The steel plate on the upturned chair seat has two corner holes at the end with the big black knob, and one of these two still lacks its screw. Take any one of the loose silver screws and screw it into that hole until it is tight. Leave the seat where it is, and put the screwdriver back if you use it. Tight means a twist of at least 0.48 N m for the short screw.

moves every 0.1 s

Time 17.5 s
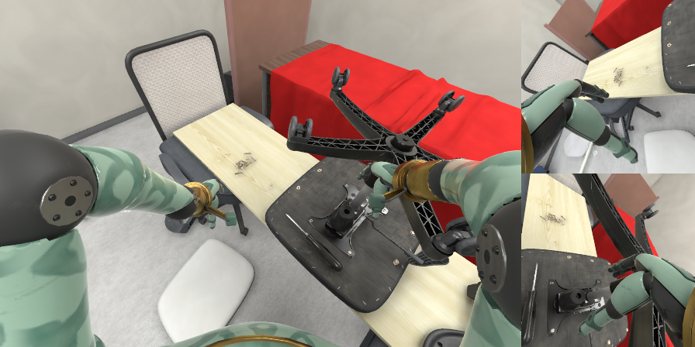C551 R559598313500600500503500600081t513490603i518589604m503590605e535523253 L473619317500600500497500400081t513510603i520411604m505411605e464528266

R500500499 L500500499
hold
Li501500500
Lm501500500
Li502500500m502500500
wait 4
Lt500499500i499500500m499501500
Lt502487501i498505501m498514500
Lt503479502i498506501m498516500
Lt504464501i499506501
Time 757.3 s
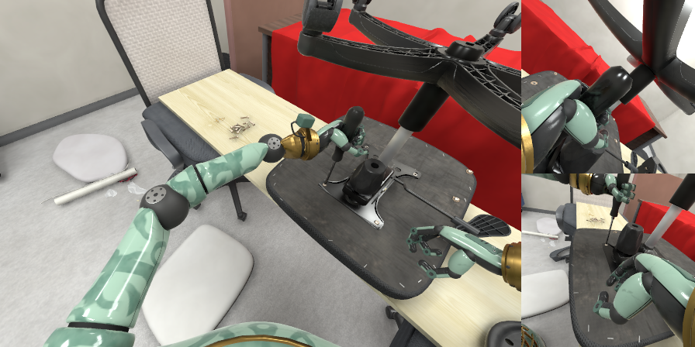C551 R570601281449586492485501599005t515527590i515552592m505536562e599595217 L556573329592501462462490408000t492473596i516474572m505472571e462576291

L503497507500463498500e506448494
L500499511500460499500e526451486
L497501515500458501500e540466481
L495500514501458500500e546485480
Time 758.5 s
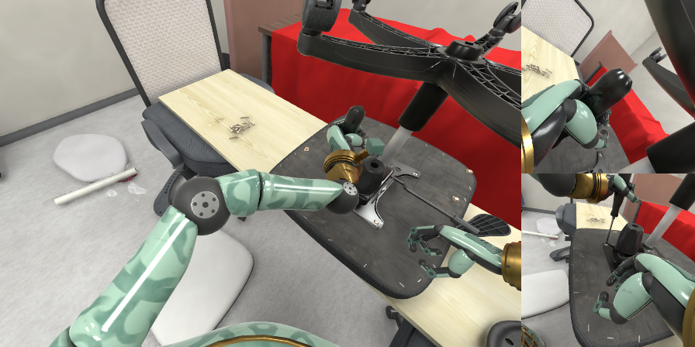C551 R570601281449586492485501599005t515527590i515552592m505536562e599595217 L554573341582500558557490419000t492473596i516474572m505472571e482560283

Lm500501490
Li500499494m500500491
Li500499494m499500490
Li501499494m499500490
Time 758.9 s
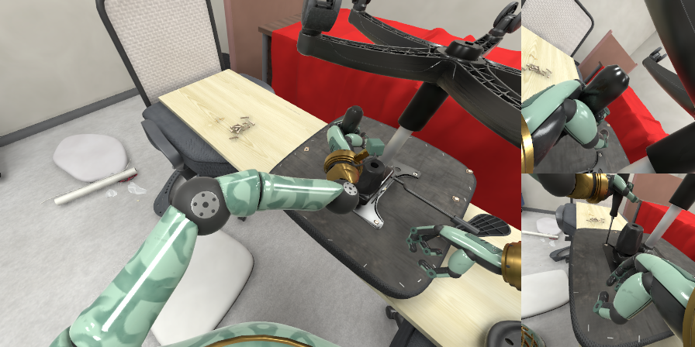C551 R570601281449586492485501599005t515527590i515552592m505536562e599595217 L554573341582500558557490419000t492473596i516473564m504473561e482560283

Li501499494m499500489
Li501498494m500499491
hold
hold
hold
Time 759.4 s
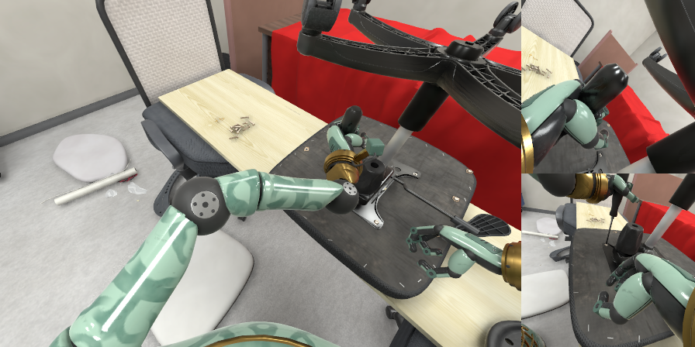C551 R570601281449586492485501599005t515527590i515552592m505536562e599595217 L554573341582500558557490419000t492473596i517472562m504474558e482560283

L500500497500507500500
L501501495500515500500
L501501494500518500500
L501501493500518499500
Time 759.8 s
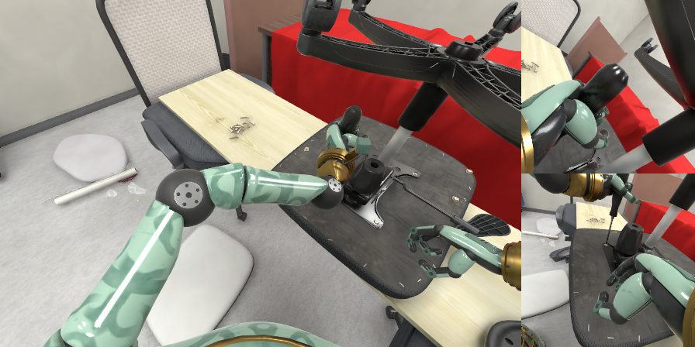C551 R570601281449586492485501599005t515527590i515552592m505536562e599595217 L556573339591500542542491410000t492473596i517472562m504474558e476558285

L501502493500518499500
L500502493500519500500
L500502493500519499500
L500502494500519499500
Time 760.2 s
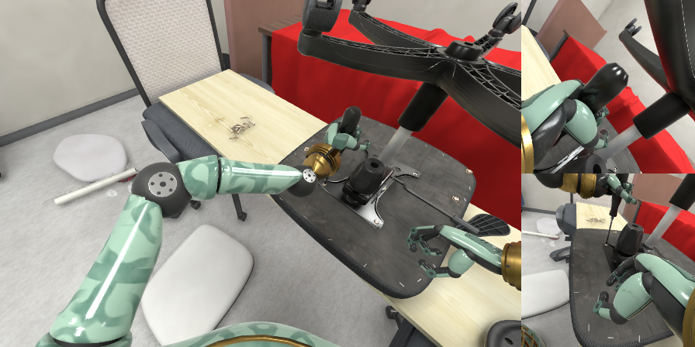C551 R570601281449586492485501599005t515527590i515552592m505536562e599595217 L557573336599500516516491402000t492473596i517472562m504474558e468559289

L500502494500518499500
L499502493499518499500
L499502493499519499500
L498502493500519499500
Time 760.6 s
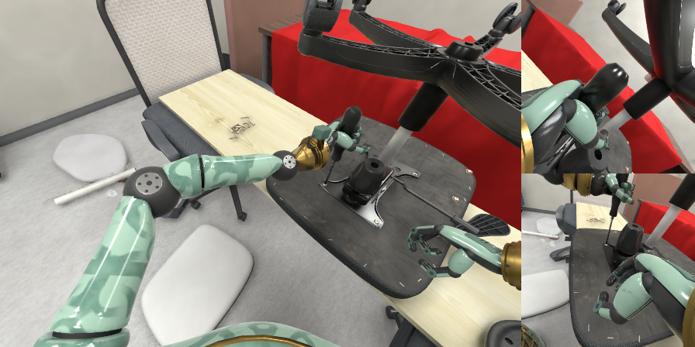C551 R571601281449586492485501599005t515527590i515552592m505536562e600595217 L557573332599501488488490401000t492473596i517472562m504474558e462565291

L497502494500518498500
L497502494500518498500
L496502494499518499500
L496502494499518499500
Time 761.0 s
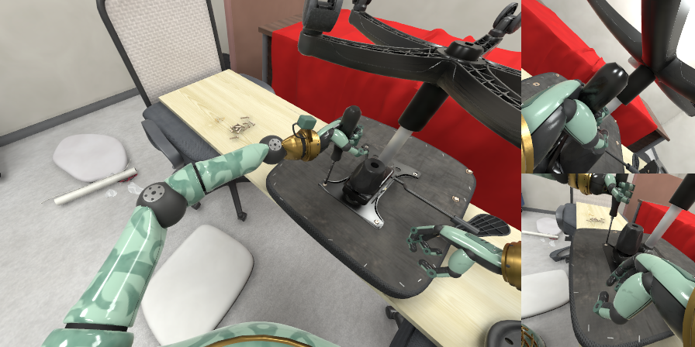C551 R571601281449586492485501599005t515527590i515552592m505536562e600595217 L556573329592502461462490408000t492473596i517472562m504474558e462576292

L496502495499518498500
L496502495499517498500
L497502495499511498500
hold
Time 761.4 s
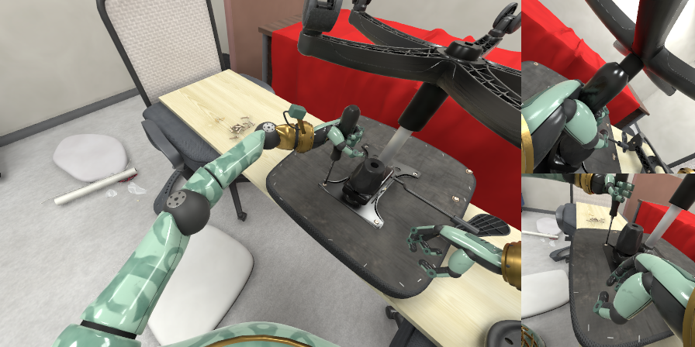C551 R571601281449586492485501599005t515527590i515552592m505536562e600595217 L554573327582501442443490419000t492473596i517472562m504474558e472577290

hold
hold
Li500502505m500500509
Li500501506m500498512
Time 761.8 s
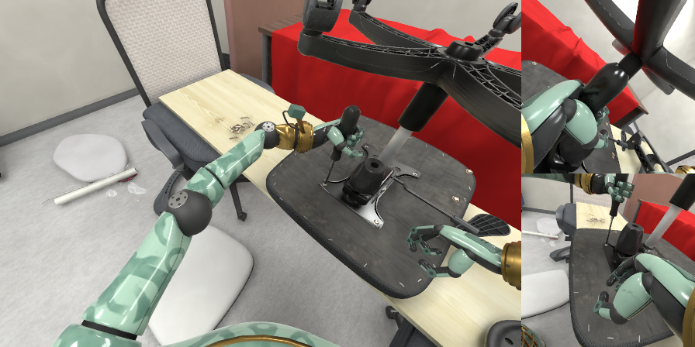C551 R570601281449586492485501599005t515527590i515552592m505536562e600595217 L554573326581501441441490420000t492473596i517473564m504475561e472577290

Li500501506m500496513
Li500500506m500497511
Li500501505m500502505
hold
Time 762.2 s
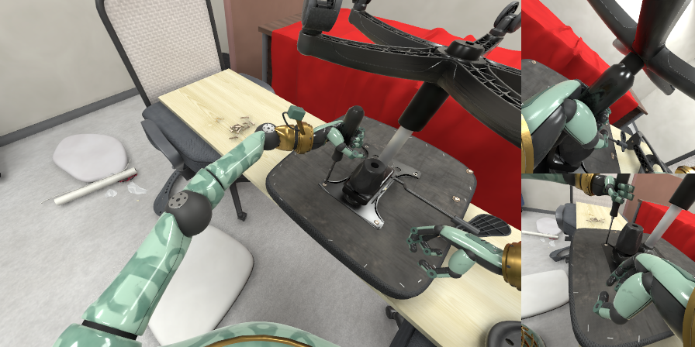C551 R570601281449586492485501599005t515527590i515552592m505536562e599595217 L554574326581500441441490420000t492473596i517474572m504473574e472577289

Lm500502498
Li499500500
Lm500499498
Lm500499499
Lm500499499
hold
Lm500499500
hold
L498499497
L498499496
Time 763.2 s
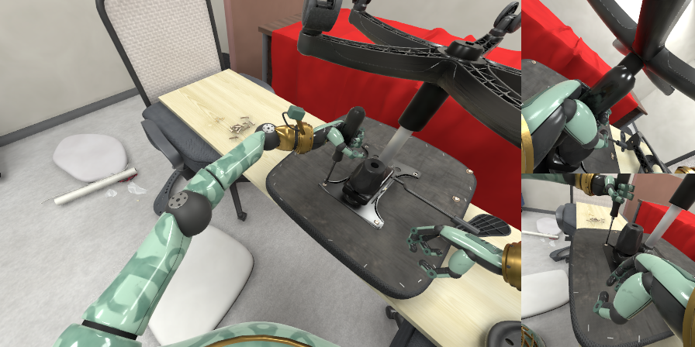C551 R570601281449586492485501599005t515527590i515552592m505536562e599595217 L554573326581500441441490420000t492473596i516474572m504472571e471577289

hold
hold
L498500497
hold
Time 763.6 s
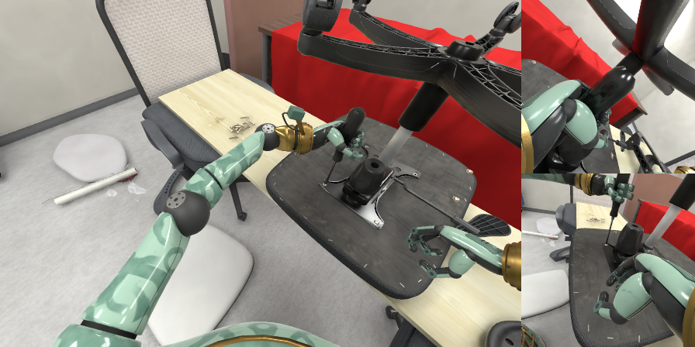C551 R570601281449586492485501599005t515527590i515552592m505536562e599595217 L554573326581500441441490420000t492473596i516474572m504472571e470578290

L499500499500496500500
L501499502500487500500
L502497505501477500500
L503496506501469500500
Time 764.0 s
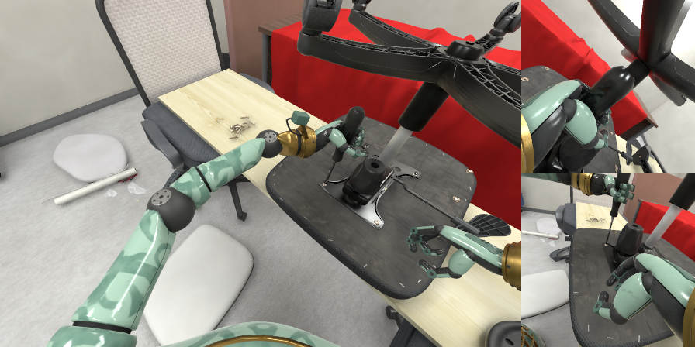C551 R570601281449586492485501599005t515527590i515552592m505536562e599595217 L555573328591500458458490410000t492473596i516474572m504472571e462577291

L504497506500465499500
L502498509499462498500
L498499513500459499500
L495499515501457501500e545475478
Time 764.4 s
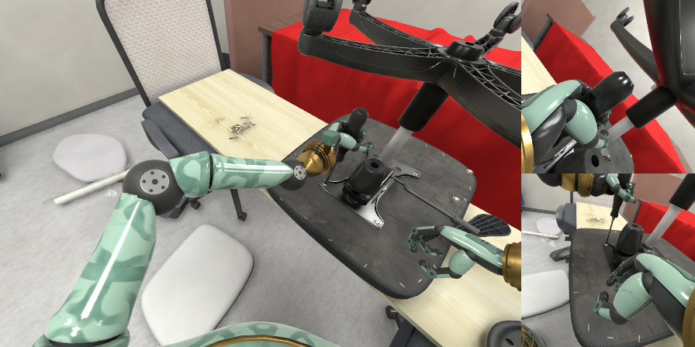C551 R570601281449586492485501599005t515527590i515552592m505536562e599595217 L557572334599498513512490401000t492473596i516474572m504472571e468556287

L495500512500461501500e542498483
L496501508500470501500e533514490
L497501504499479501500e523517494
L498501501499490500500e513511497
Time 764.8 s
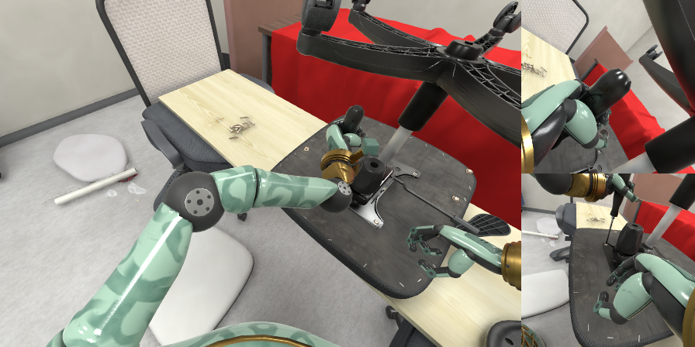C551 R570601281449586492485501599005t515527590i515552592m505536562e599595217 L554572340585500553553491416000t492473596i516474572m504472571e481558282

hold
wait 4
L499499499
hold
hold
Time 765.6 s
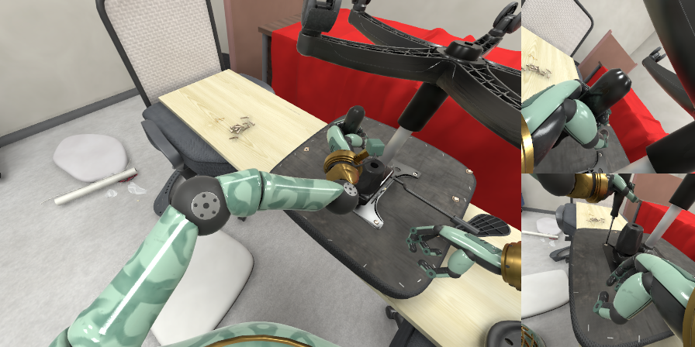C551 R570601281449586492485501599005t515527590i515552592m505536562e599595217 L554573341582500557557490418000t492473596i516474572m504472571e482559282

L499500499i500499495m500499494
Li500500493m500501490
Li500499494m500501490
Li500499494m500501488
Li500498494m501501488
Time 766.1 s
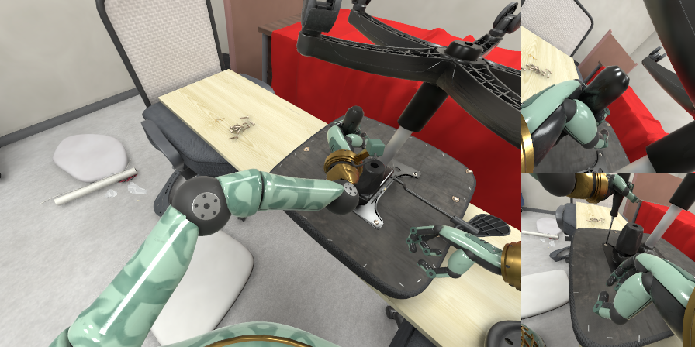C551 R570601281449586492485501599005t515527590i515552592m505536562e599595217 L555573341582500557557490418000t492473596i516473565m504473562e482559282

Li501498494m501500489
Li501498494m501498491
hold
Li500498495
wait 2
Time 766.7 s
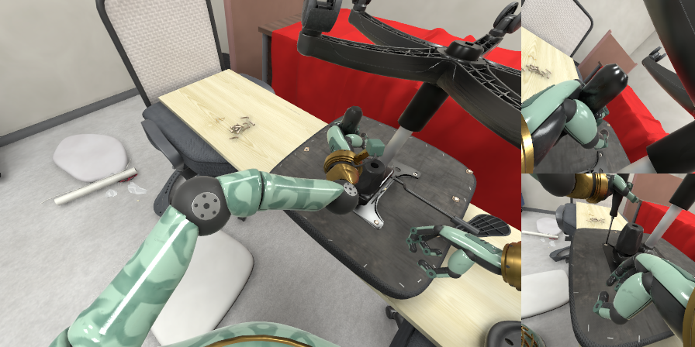C551 R570601281449586492485501599005t515527590i515552592m505536562e599595217 L555573341582500557557491418000t492473596i516472562m505474557e482559282

L500500497500507499500
L501500495500515499500
L501501494500518500500
L501501493500518500500
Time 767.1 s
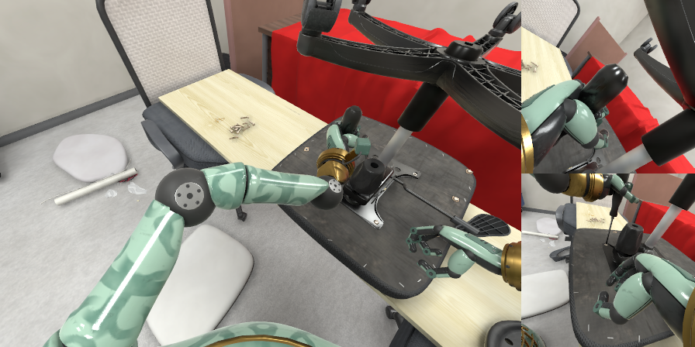C551 R570601281449586492485501599005t515527590i515552592m505536562e599595217 L556573339591500542542491410000t492473596i516472562m505474557e476557285

L501502493499518499500
L501502493499518499500
L500502493500519499500
L500502493500519499500
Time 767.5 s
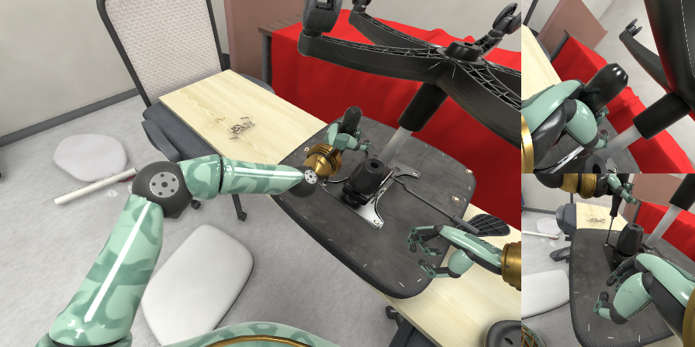C551 R570601281449586492485501599005t515527590i515552592m505536562e599595217 L557573336599501516516491402000t492473596i516471562m505474557e468558288

L500502493500519499500
L500501493500519499500
L499501493500519499500
L498501493500519499500
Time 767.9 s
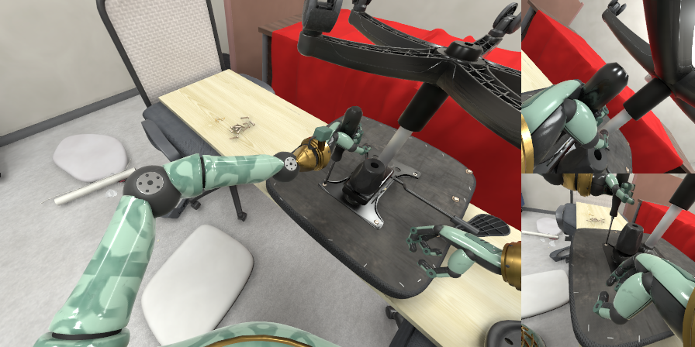C551 R570601281449586492485501599005t515527590i515552592m505536562e599595217 L557573332599501489489491401000t492473596i517471562m506473558e462565291

L497501493499519499500
L496501494499520499500
L496501494500520498500
L496501493500519498500
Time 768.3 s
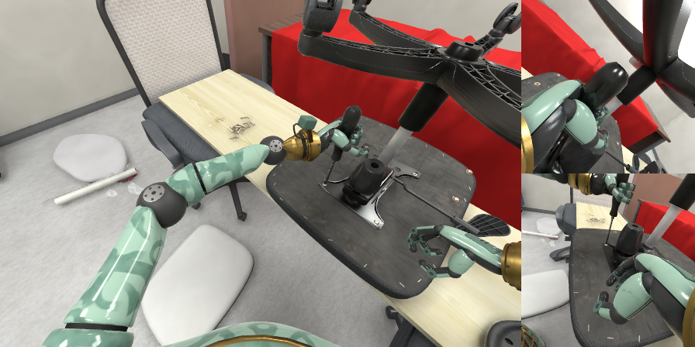C551 R570601281449586492485501599005t515527590i515552592m505536562e600595217 L556573329593501462462490408000t492473596i517470562m506473559e462576292

L496501493500519499500
L495501493500519499500
L496501494499513498500
hold
